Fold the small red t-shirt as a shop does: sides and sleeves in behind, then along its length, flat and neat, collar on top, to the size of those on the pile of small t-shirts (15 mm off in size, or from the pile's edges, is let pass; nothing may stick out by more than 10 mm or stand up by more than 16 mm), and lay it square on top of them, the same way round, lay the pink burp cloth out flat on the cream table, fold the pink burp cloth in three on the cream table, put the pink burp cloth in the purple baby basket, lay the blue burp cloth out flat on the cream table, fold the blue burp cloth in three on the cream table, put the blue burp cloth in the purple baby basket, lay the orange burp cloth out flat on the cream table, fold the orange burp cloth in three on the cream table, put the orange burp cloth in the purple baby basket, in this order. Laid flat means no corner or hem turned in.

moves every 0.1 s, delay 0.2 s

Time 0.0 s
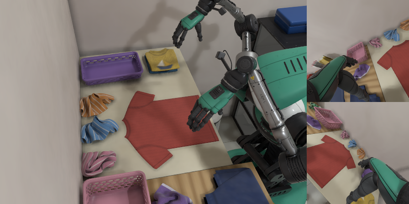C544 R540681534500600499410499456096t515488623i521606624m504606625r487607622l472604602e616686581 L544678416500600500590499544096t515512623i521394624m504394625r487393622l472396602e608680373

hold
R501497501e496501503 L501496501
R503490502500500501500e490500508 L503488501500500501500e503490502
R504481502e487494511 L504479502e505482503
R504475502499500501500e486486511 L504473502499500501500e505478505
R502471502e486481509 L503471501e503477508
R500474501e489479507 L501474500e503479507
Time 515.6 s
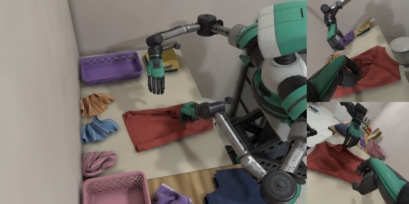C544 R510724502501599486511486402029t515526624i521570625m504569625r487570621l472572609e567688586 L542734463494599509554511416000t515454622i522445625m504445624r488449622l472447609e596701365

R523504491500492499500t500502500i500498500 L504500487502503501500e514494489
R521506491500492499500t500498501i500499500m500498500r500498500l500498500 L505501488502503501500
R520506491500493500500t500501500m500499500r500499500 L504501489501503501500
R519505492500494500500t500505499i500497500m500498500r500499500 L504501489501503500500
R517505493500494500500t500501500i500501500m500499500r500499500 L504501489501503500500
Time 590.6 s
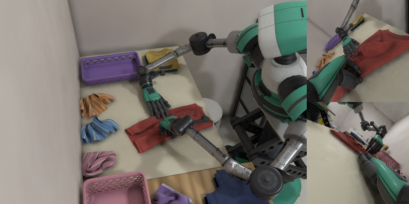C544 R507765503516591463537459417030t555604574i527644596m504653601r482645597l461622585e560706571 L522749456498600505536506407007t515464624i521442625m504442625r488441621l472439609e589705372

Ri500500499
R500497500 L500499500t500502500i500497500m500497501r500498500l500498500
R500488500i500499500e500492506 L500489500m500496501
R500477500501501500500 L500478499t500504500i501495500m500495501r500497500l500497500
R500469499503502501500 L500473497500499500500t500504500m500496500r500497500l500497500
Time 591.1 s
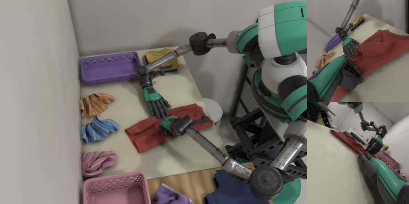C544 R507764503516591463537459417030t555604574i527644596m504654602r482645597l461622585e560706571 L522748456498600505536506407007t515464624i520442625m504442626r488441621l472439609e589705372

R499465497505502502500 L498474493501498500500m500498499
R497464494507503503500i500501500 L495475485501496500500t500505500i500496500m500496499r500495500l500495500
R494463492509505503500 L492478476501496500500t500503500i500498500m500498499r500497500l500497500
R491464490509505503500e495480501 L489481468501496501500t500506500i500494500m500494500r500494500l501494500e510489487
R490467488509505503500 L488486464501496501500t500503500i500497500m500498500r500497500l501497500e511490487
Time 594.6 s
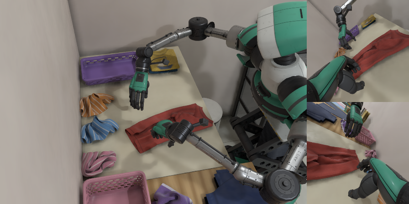C544 R489732489501600491475491403072t515503625i521590625m504590625r487590622l473589609e555686574 L515729434496600508545509411035t515478624i521428625m504428625r488428622l472426609e595697364

R489499490503518500500t500510500i500495500
R489499490503519499500t500510500i500493500m499492500r500492500l500493500
R490499489503519499500t500508500m499490500r500495500l500496500
R490500489503519499500i500492500m500492500r500492500l500494500
R491500489504519499500t499503500i500495500m500495500r500495500
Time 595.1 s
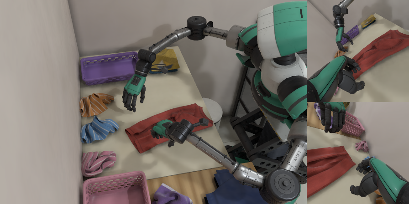C544 R483732484500600495446496416049t515516625i521580625m504581625r488581622l473581610e553683570 L515729434496600508545509411035t515478624i521428625m504428625r488428622l472426609e595697364

R491500489503519499500t499504500i500495500m500495500r500495500e491490484
R491500488502519498500t500504500i500495500r500495500l500496500
R491499487501519497500t501506499m500498500l500496500
R492501486501519496500t500501500i500499500m500499500r500499500l500500499
R492502486501519497500i500499500r500499500l500498500
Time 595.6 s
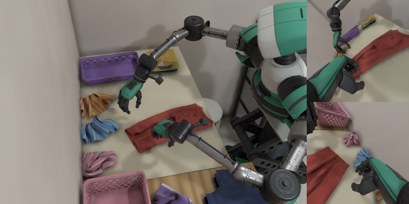C544 R478732479502600500421501439032t515523625i521571626m504570625r488572622l473574610e548679562 L515729434496600508545509411035t515478624i521428625m504428625r488428622l472426609e595697364

R492503485502518497500t500499500i500499500m500499500r500499500
R493502485502517497500l500498500
R494503486501517497500
R495504488501516497500
R495504489501515497500
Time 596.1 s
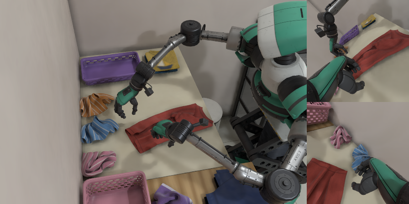C544 R474733471508600501405508469028t515525624i521569626m504569625r488569622l472571609e543678549 L515729434496600508545509411035t515478624i521428625m504428625r488428622l472426609e595697364

R496504490501515497500
R497505492501514497500
R497506493501514497500e498498479
R498506495501513498500
R498506496501512498500
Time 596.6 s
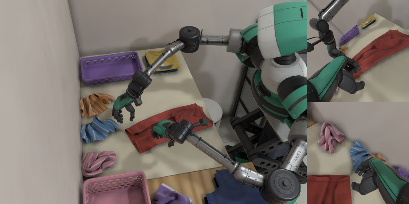C544 R472735465514599499401514497028t515525624i521568625m504568625r488569622l472571609e541679536 L515729434496600508545509411035t515478624i521428625m504428625r488428622l472426609e595697364

R498508498500510497500
R499513500500507495500
R499523501499503493500
R499527500499500493500
R500518500
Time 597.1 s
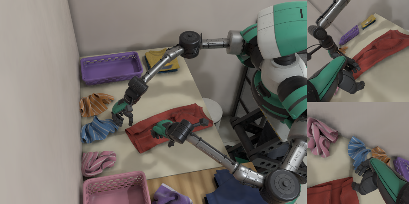C544 R471740464520598496404520517028t515525624i521568625m504568625r488569622l472571609e541680527 L515729434496600508545509411035t515478624i521428625m504428625r488428622l472426609e595697364

hold
hold
R501501500500500500500
R501501500t500501500r500497500l500497500
R504502500t500505499i500498499m500498499r500494500l500494500
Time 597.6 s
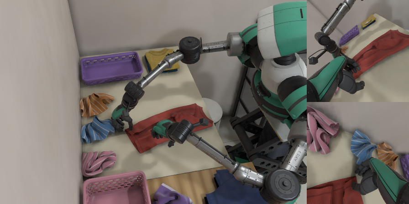C544 R471747463525597495405526517028t515525624i521568625m504568625r488569622l472571609e541684524 L515729434496600508545509411035t515478624i521428625m504428625r488428622l472426609e595697364

R507502499t501510498i500495499m500497499
R508502499501500501500t501516495i500492498m500495498
R508502499501500502500t501513496m500496499r500498500l500498500
R506501498500500502500t501515495i500492498m500495499r500498500l500498500
R503500499500500503500r500498500l500498500
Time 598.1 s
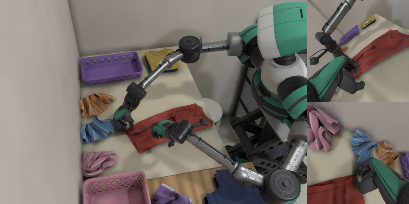C544 R473748463525597496405525517014t516535622i521562624m504565624r488563622l472565609e541684526 L515729434496600508545509411035t515478624i521428625m504428625r488428622l472426609e595697364

R502500500501500503500i500495499m500497500r500498500l500498500
R502500500501500503500t501506498i500494499m500497500r500497500l500497500
R502500499t501507498i499493499m500497500r500497500l500497500
R502500499500500502500i499493498m500497500r500497500l500497500
R502500500500500503500t501508497i499492497m500497499r500497500l500497500
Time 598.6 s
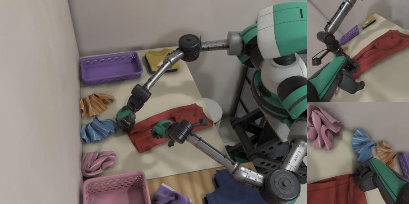C544 R475748463520598497404520517000t516545619i521558623m504560623r488560622l472562609e541684529 L515729434496600508545509411035t515478624i521428625m504428625r488428622l472426609e595697364

R502500501501500503500t501509496i500491497m500497499r500497500
R501500500501500502500l500498500
R501500500501500502500t501509497
R501500499500500503500i499491497m501498500r500499500
R501500500500500503500t502509497l501499500e500496502
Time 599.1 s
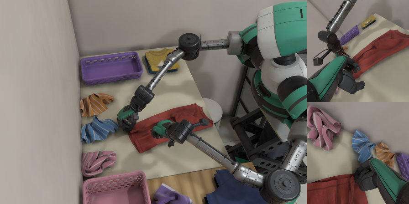C544 R475748463516599497403516518000t516546620i521557624m504556623r488555622l472558609e541684530 L515729434496600508545509411035t515478624i521428625m504428625r488428622l472426609e595697364

R501500500501500503500t502510496i499490496m500497499r500498500l501498500
Ri500489496m500497499
R500500500500500501500l500499500
R500500500
Rt502510496m500497499
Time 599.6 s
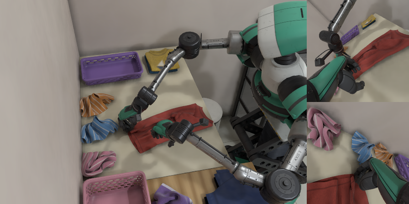C544 R476748463511599498402511518000t515546620i521558625m504556623r488554622l473555609e541683531 L515729434496600508545509411035t515478624i521428625m504428625r488428622l472426609e595697364

hold
Rl500499500
Rt502510496i498489497m500496499r500499500
hold
Rt502511495
Rt503513495i499488496m501496499r500498500l500499500
Rl500498500
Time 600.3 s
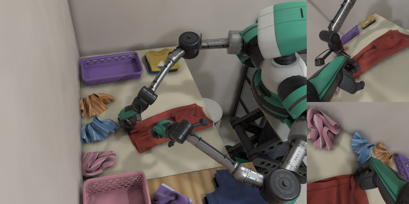C544 R475748463510599498402511518000t515546621i521556625m504554624r488552622l473554609e541683531 L515729434496600508545509411035t515478624i521428625m504428625r488428622l472426609e595697364

R499500501500500498500
R497501501499500496500
R496501501499500495500t502504499i500493497m500498499r500502500l500502500
R496500501499500494500t501493502i500500499m500502500r500506500l500506500
R496500501499500494500t500487504i500504500m500504501r500507500
R495500501499500494500t501486504i500505501m500505501r500507500l500507500
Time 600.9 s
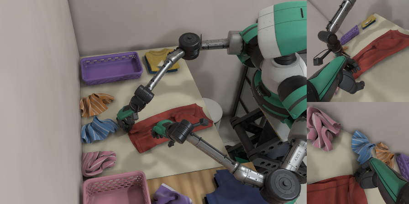C544 R474748463516599497403516518000t514548621i521554625m504554624r488552622l472553609e541683530 L515729434496600508545509411035t515478624i521428625m504428625r488428622l472426609e595697364

R495500501499500494500t501484503i500506501m500506501r500506500l500507500
R495499501498500493500t501489501i500506501m500503500l500505500
R495499501498500494500t500490500i500511501m500507500r500506500l500507500
R495499501499500495500t500500499i500508500m500503500r500502500l500502500
R496498501499500495500t500497499i500513500m500507500r500506500l500506500
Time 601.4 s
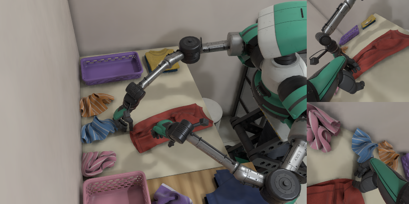C544 R472747463528596495406528517015t515529625i521559625m504560625r488561622l472564609e541684525 L515729434496600508545509411035t515478624i521428625m504428625r488428622l472426609e595697364

R496498501499500496500i500512500m500506500r500505500
Ri500511500m500504500
Ri500508501
Ri500506501
hold
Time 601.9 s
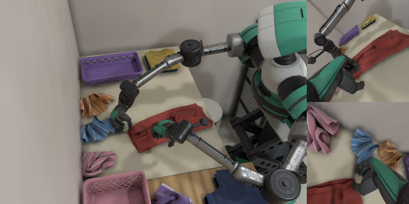C544 R470746463534594494408534517029t515525624i521571624m504568625r488569622l472570609e542685519 L515729434496600508545509411035t515478624i521428625m504428625r488428622l472426609e595697364

Ri500504501
R501500500501500501500t500502500r500497500l500498500
R504497499502501505500t500506499i500500501m500498500
R506494498503502509500r500498500
R508492498503502513500t500497500i500497500m500502500r500504500l500503500
R509493497503502514500t500494501i500499500l500504500
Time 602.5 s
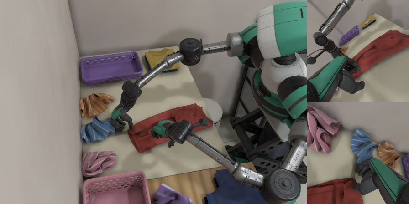C544 R471746463529596495406529518026t515528624i521572625m504567625r488566622l472569609e541684521 L515729434496600508545509411035t515478624i521428625m504428625r488428622l472426609e595697364

R508495498503503515500e499491514
R506499498503503514500e500492509
R503503499502501508500
R501507500
R500511500500500500500
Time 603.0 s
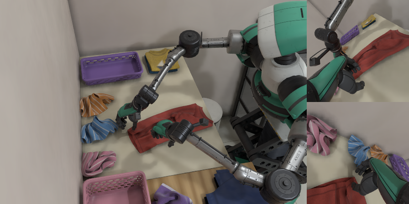C544 R474744462504600499403504523031t515524624i521570625m504570625r488570622l472572609e541680530 L515729434496600508545509411035t515478624i521428625m504428625r488428622l472426609e595697364

R500511500
R501507500
hold
hold
hold
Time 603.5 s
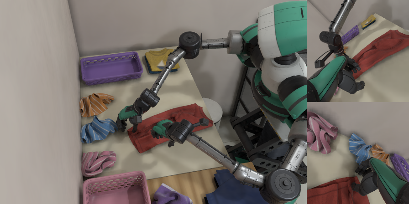C544 R474748462503600499403504523031t515524624i521570625m504570625r488570622l472572609e541682530 L515729434496600508545509411035t515478624i521428625m504428625r488428622l472426609e595697364

R500503500501500502500i500499500
R501503500502500504500t500501500i500498500m500498500r500498500l500498500
R502503500t500504500i500499500m500499500r500495500l500495500
Rt501508499i500497500m500498500r500495500
R502503500t500503500m500498500r500499500l500499500
Rt501505499i500497499r500497500l500497500
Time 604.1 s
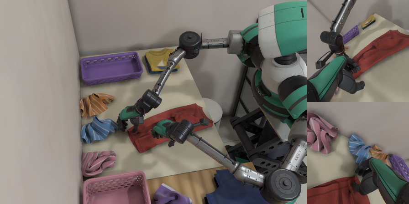C544 R475747462500600500403500523029t515525624i521569625m504569625r488567622l472569609e541682530 L515729434496600508545509411035t515478624i521428625m504428625r488428622l472426609e595697364

R502503500t500499501i500499500m500498500r500499500l500499500
R502503500t501500500i500499500m500499500r500496500l500496500
R502503500t501508498i500495499m500498499
R502503500t502517495i500490497m500495498r500497500l501497500
R502503500t502519494i500490497m500495498
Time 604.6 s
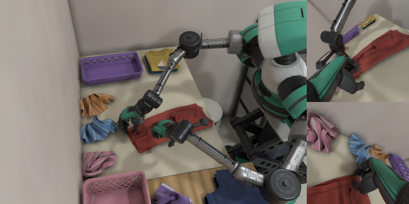C544 R475748462500600500403500523021t515530623i521566625m504566625r488563622l472565609e541682530 L515729434496600508545509411035t515478624i521428625m504428625r488428622l472426609e595697364

R502502500i500493498m500496499l500499500
R503501500i500495499m500496499r500498500l500498500
Rt501507498m500497500l500498500
R502500499t501507498i499493499m500497500r500497500l500497500
R502500499t501508497i499493498m500497499
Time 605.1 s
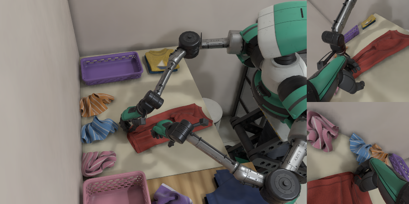C544 R477748462500600500403500523000t516544619i521558623m504560623r488560622l472562609e541682531 L515729434496600508545509411035t515478624i521428625m504428625r488428622l472426609e595697364

R503501499t501509497i499491498m500496499r500497500l500497500
Rm500496499r500497500
R502501500i500491497l500498500
R503501500t501510496i500490497m500496499r500498500l500498500
Rt501511496m500495499
